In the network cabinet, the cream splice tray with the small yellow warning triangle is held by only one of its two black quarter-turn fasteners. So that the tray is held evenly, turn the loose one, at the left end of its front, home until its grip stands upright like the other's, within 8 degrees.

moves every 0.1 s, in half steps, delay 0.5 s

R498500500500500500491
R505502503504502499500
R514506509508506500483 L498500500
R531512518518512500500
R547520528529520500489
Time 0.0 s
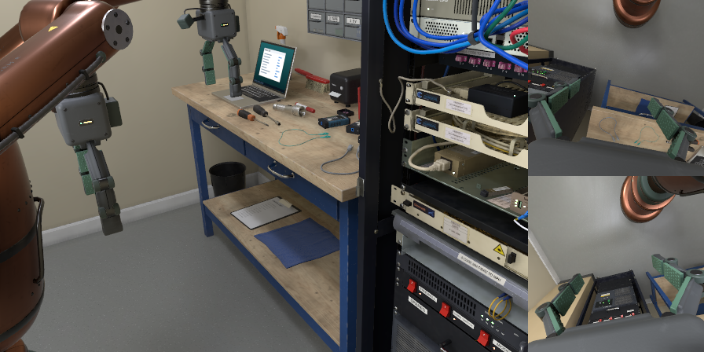C524 R439586409500600500451500587138e408554335 L474573530500600500452500588138e387526533

R560526538536524498500e485530479
R569530542542528496486
R574530545544528496500
R576532544545528498485
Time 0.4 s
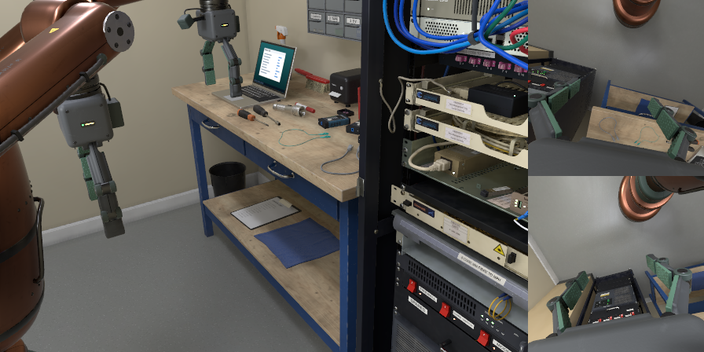C524 R440586410500600502453498588119e408554335 L474573529500600500452500588138e387526532

R576532546545528498500
R578532546545528498485
R578532546546528496500
R580530545547528498486
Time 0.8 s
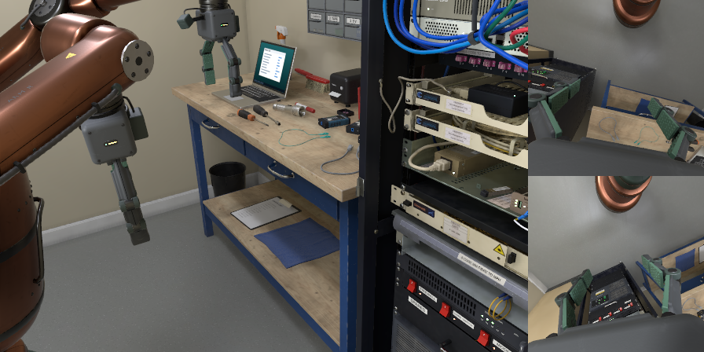C524 R450590415502598521465481592104e406557333 L474573530500600500452500588138e387526533

R578530546547526498500
R578530546545526498485
R581530547545528500500
R583530547545530500485
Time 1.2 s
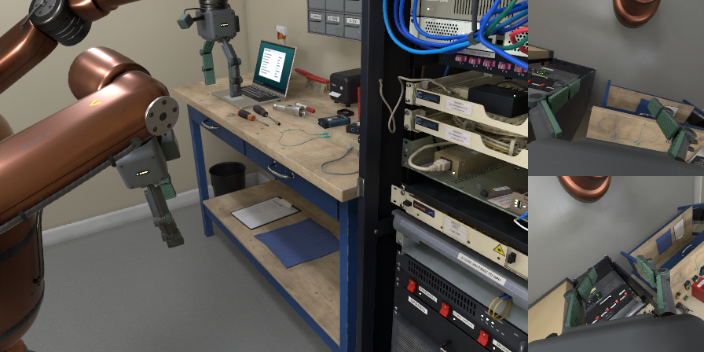C524 R462596423507590543478459589086e404561330 L474573530500600500452500588138e387526533

R587532550545530500500
R594536552543532500486
R584532546535530500500
R567526534524524499500
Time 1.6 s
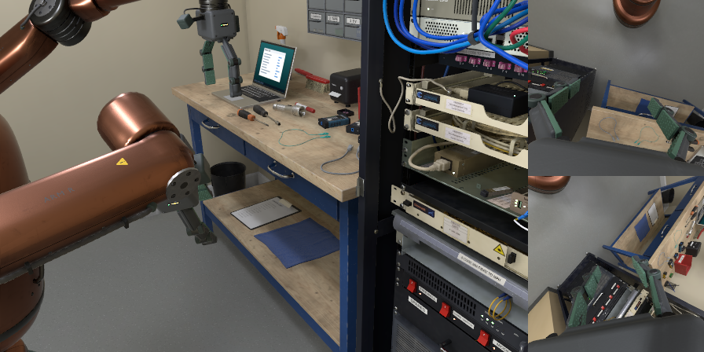C524 R475601430515577562490438578068e402564329 L474573529500600500452500588138e387526533

R544516523516516498500
R533512517512512497500
R526508517512510497500
R526510517510510500500
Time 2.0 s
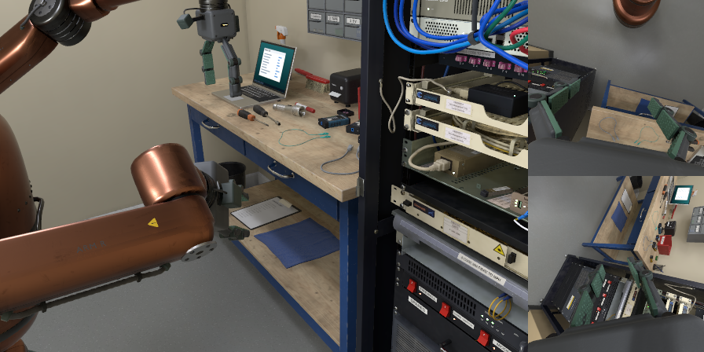C524 R489607438525560576502421562049e405564330 L474573529500600500452500588138e387526533

R526510515510510500500e514502509
R526510515510510500500e516512507
R528512514510510500491e517526502
R531512518510510500500e521538501
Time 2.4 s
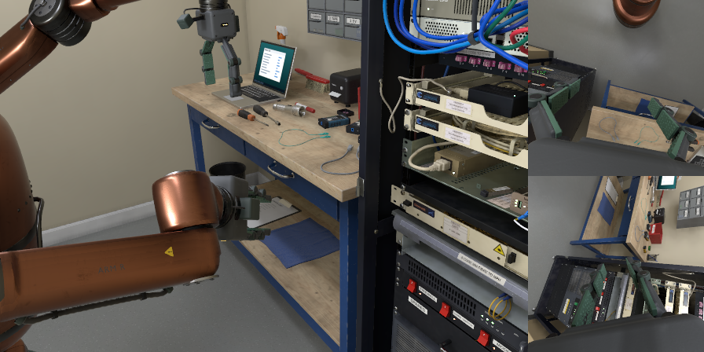C524 R497610442533553578507416554047e409563333 L474573529500600500452500588138e387526533

R534512521510510500500
R534514523512512499500
R534514525512512499500
R534514523512512499500
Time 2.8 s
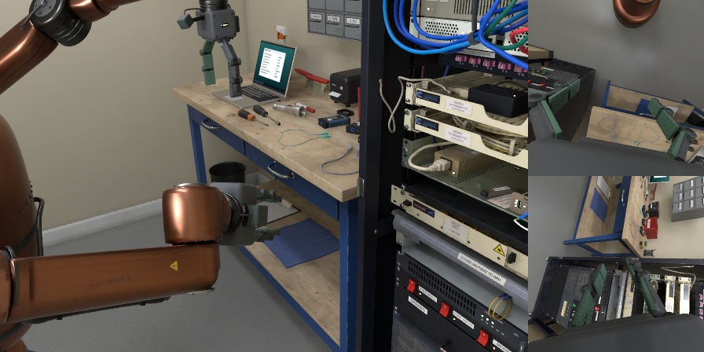C524 R501611444537548579510413548047e411563334 L474573530500600500452500588138e387526533

R546516529514514499492e531572511
R571524539520522499500e545608525 Le502502498
R596534554526530498500e559634542 L500500500
R613540564532536495500
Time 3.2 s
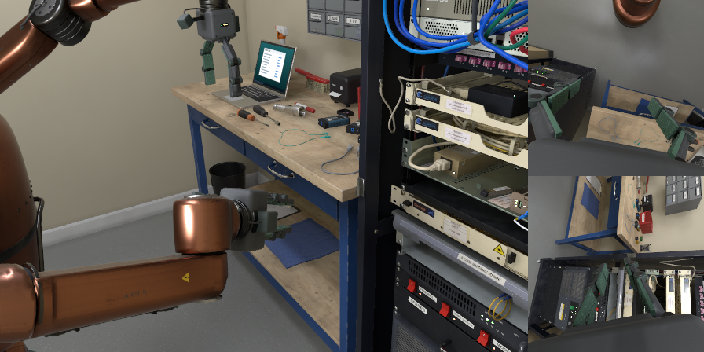C524 R506613446541544580512410543038e415569335 L474573529500600500452500588138e387526533

R619542571531538493500
R619540573528538489500
R621538573524540486500
R622538568519542483500e568592618
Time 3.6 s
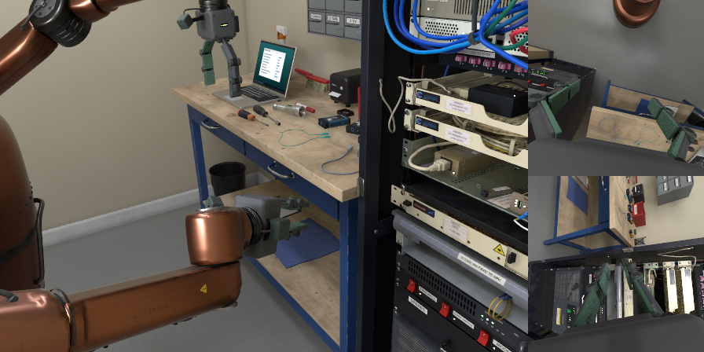C524 R516617451550536579516407532030e420580336 L474573530500600500452500588138e387527533

R622534567516542480500e562584627
R615524562511540477500e553580634
R598518553505534476500e540574628
R572512539502526481500
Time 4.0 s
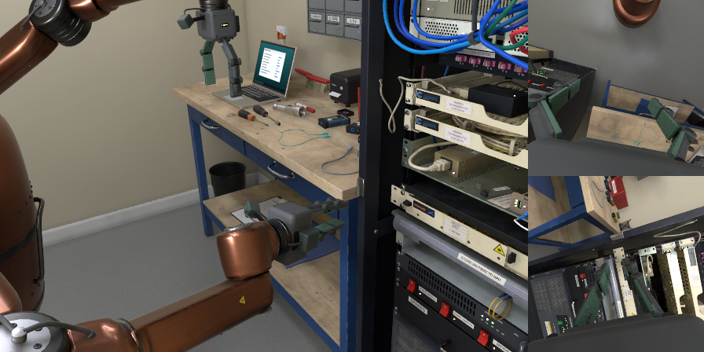C524 R535623461566520572516402513030e431602348 L474573529500600500452500588138e387526532

R548508522499518486500
R525504509
hold
hold
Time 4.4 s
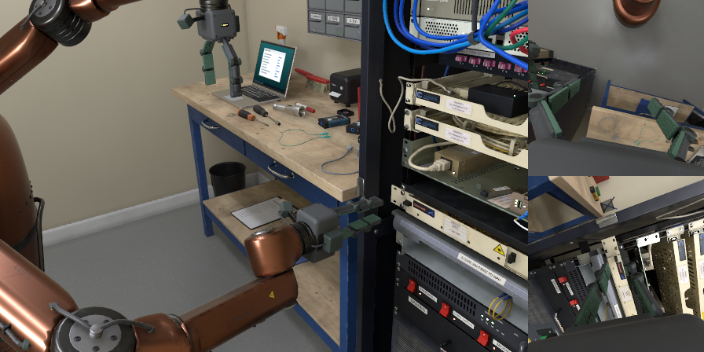C524 R555629472582506557507400502030e441618368 L474573530500600500452500588138e387526532

hold
hold
R509502504500502500496
R517504511500502500492
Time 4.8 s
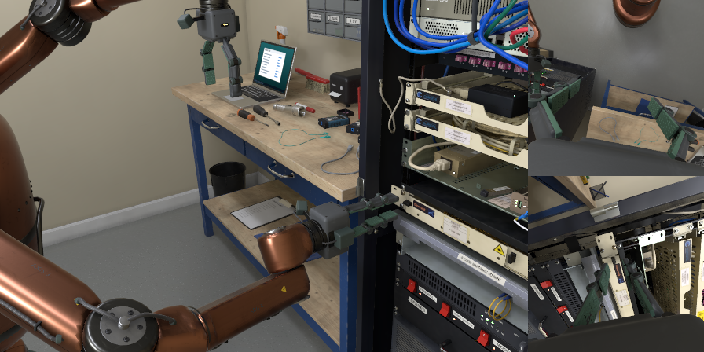C524 R562630476587500549499400501030e445626381 L474573530500600500452500588138e387526532

R527508518
R532506522500502502493
R529504520
R526502517500500500500
R519500512
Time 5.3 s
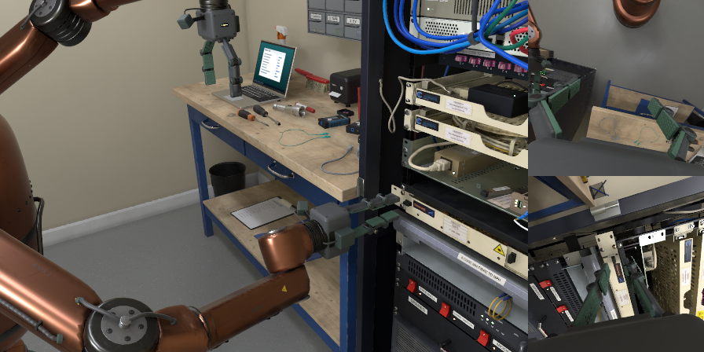C524 R563630476588500548499400502030e445626382 L474573529500600500452500588138e387526532

R514500507
hold
hold
hold
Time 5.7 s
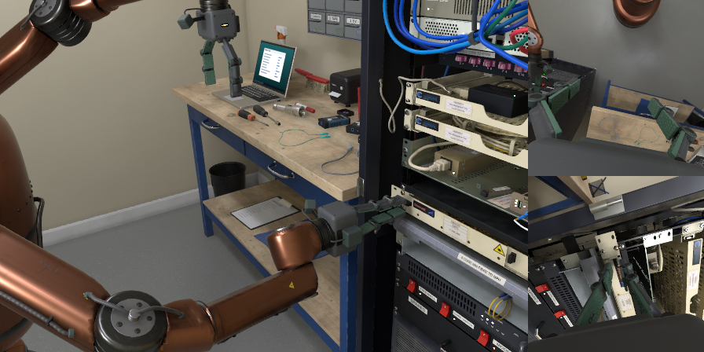C524 R568631479588500547499400501018e446627389 L474573530500600500452500588138e387526532

R498498500500500500482
hold
hold
hold
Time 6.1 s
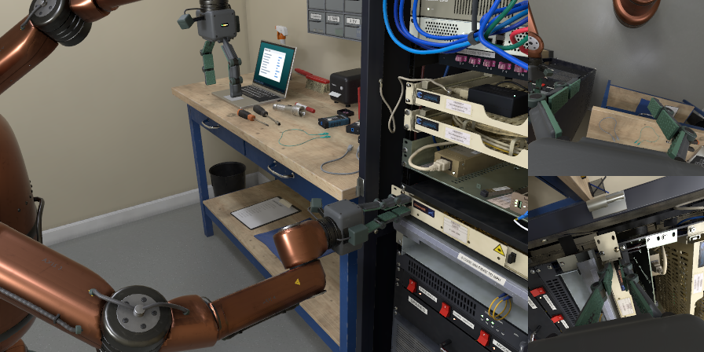C524 R570632481588500548499400501018e447628392 L474573529500600500452500588138e387526532

R500500500
hold
hold
hold
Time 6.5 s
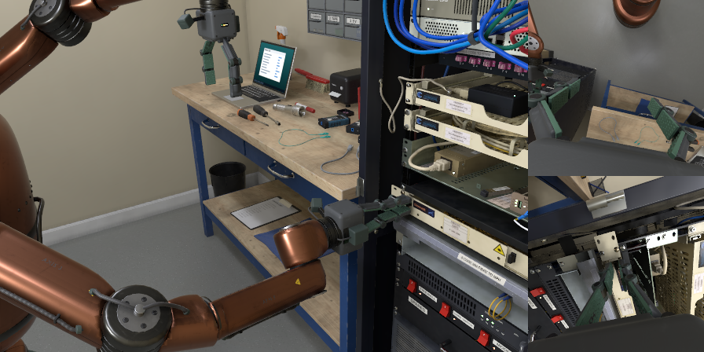C524 R570632481588500548499400501011e447628392 L474573530500600500452500588138e387526532

hold
hold
R500500500514500507500
R502500502531500518500
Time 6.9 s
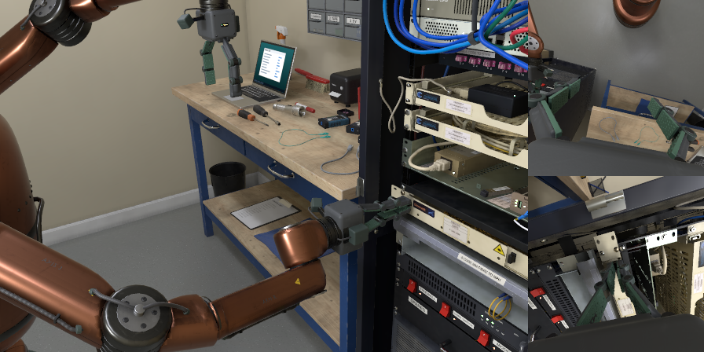C524 R570631481588500548499400501007e447628393 L474573530500600500452500588138e387526532

R502500502564500537500e481542525
R502498500594500552500
R502498500615500564500
R502498500624502568500
R502498500627502570500
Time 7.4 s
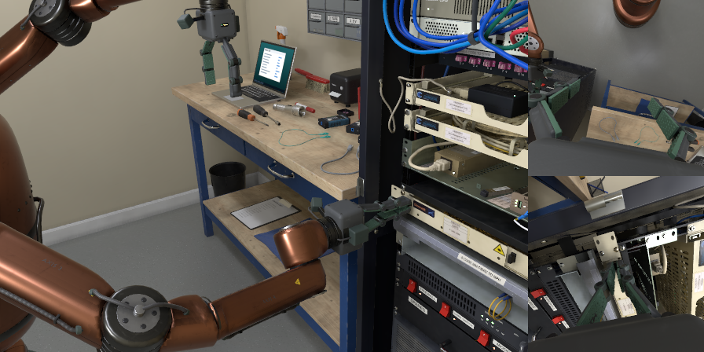C524 R570631481588500548501400498007e447628393 L474573530500600500452500588138e387526532

R502496500625502570500
R504496499611502563500
R504496499592502551500
R504496499561502533500
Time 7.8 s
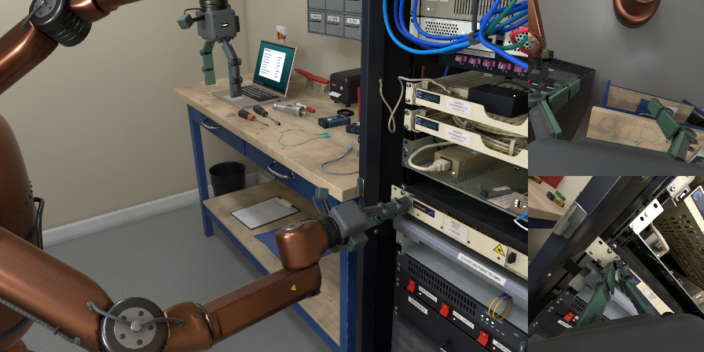C524 R570632481588500548527417451007e443636397 L474573530500600500452500588138e387526532

hold
R503496497
hold
hold
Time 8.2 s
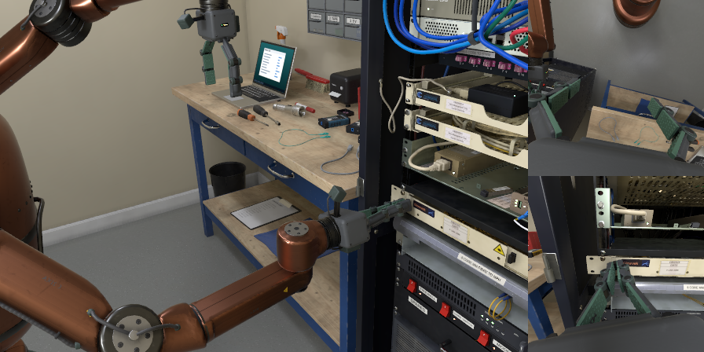C524 R570632481588500548547478415007e439643403 L474573530500600500452500588138e387526532

R503496497502500502513
hold
hold
hold
R496498501500500500506
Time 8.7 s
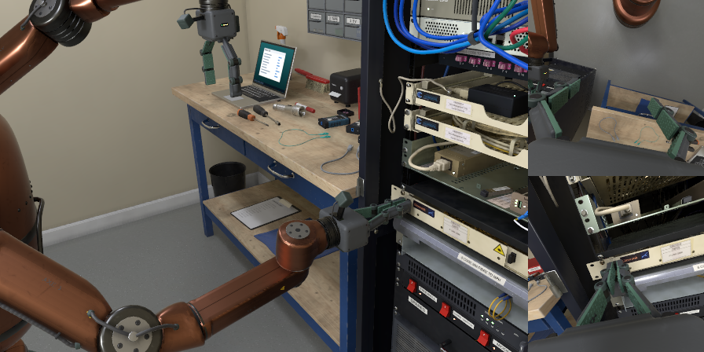C524 R570632481588500548548500412007e438645405 L474573530500600500452500588138e387526532

R487498495
R472498486500500500511
R448500471e472518441
R425500458500500500513e460522417
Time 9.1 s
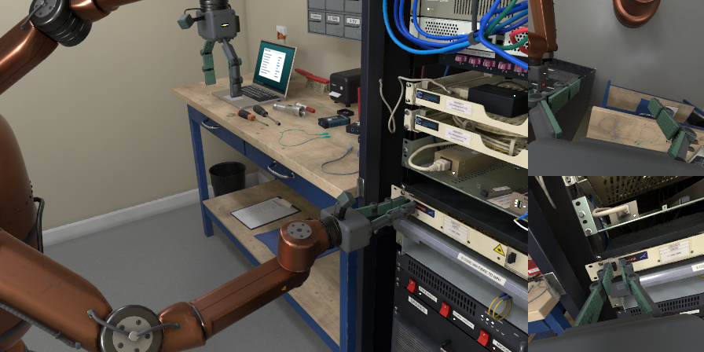C524 R571632481588500548548501412020e439644405 L475573529500600500452500588138e387526532

R406498448e448522399
R399498445e445518396
R409498451e448514409
R428498461e457512430
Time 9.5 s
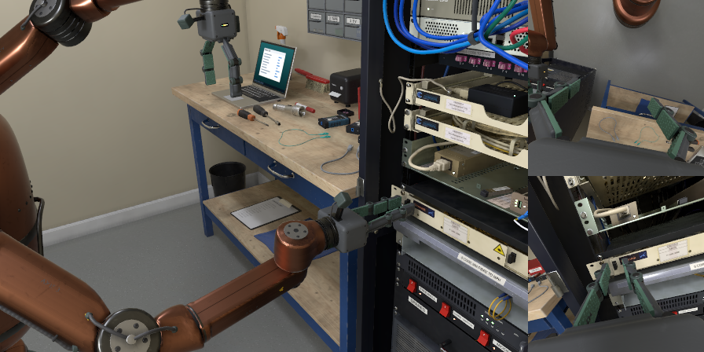C524 R568632480588500548548501412033e438644403 L474573530500600500452500588138e387526532

R453498476e472508459
Re485504481
hold
hold
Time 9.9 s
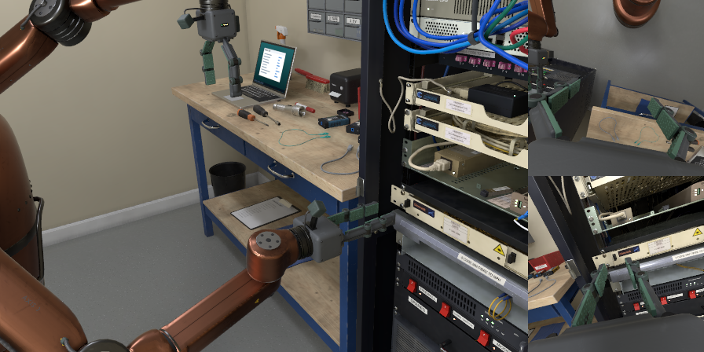C524 R554631472588501548548501412043e431647388 L474573529500600500452500588138e387526532

hold
hold
hold
hold
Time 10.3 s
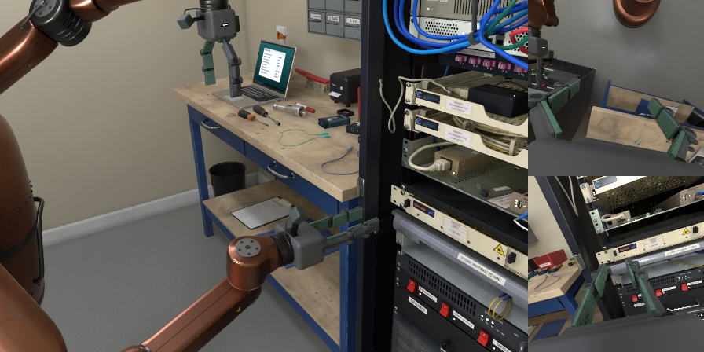C524 R547631468588501548548501412043e425649379 L474573530500600500452500588138e387526532

hold
hold
hold
hold
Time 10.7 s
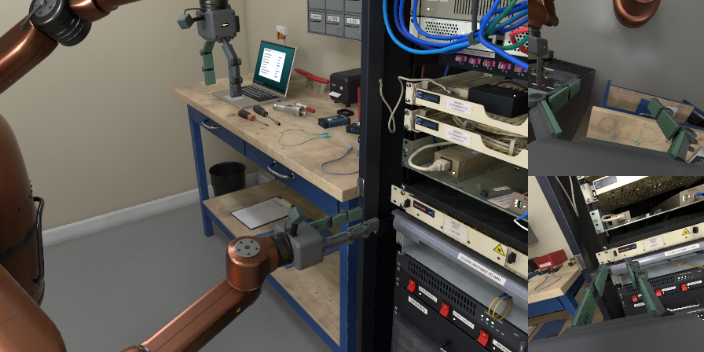C524 R547631468588500548548501412043e425649379 L474573529500600500452500588138e387526532

hold
hold
hold
hold
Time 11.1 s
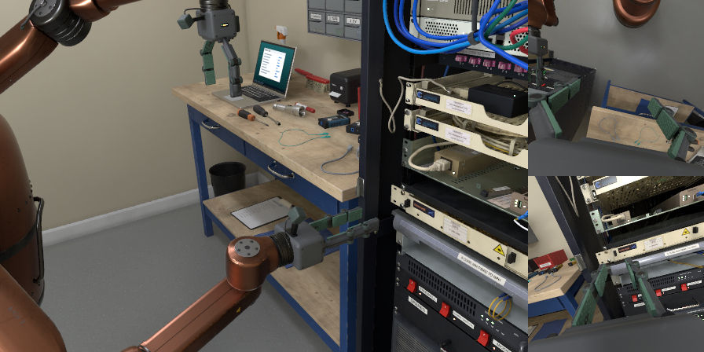C524 R547631468588500548548501412043e425649379 L474573529500600500452500588138e387526532

done
